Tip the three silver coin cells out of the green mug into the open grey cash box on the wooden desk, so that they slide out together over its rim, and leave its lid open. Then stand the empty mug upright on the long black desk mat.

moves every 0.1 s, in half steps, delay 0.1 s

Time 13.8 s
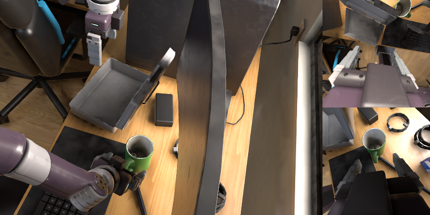C553 R497715361533572561588501453094e427625323 L477658411499600500473500404094e424556413

R527554550
R525556548
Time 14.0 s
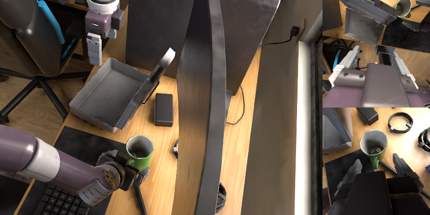C553 R500721366532572561588501453094e429631326 L477658411499600500473500404094e424556413

R522548541
R516538533
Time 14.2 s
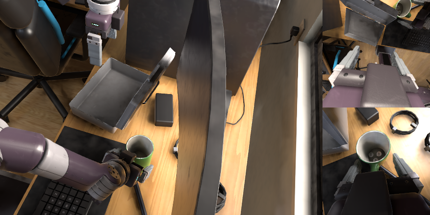C553 R503727371532572561588501453094e431638329 L477658411499600500473500404094e424556413

R511526523
R505514512
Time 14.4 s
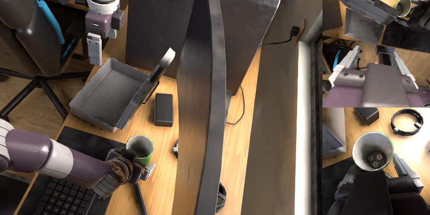C553 R504731374532572561588501453094e432644331 L477658411499600500473500404094e423556413

hold
hold
